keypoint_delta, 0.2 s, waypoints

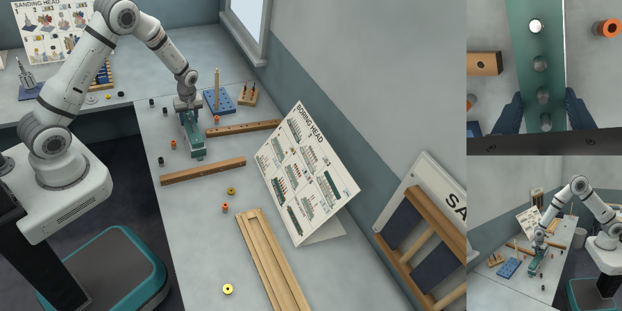R -145 951 1070, -1 100 0, -94 -1 -33, 48. Base. Camera 1019, 3 73 68, 100 -4 0

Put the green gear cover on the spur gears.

R500504500512500504488500496 B499500500
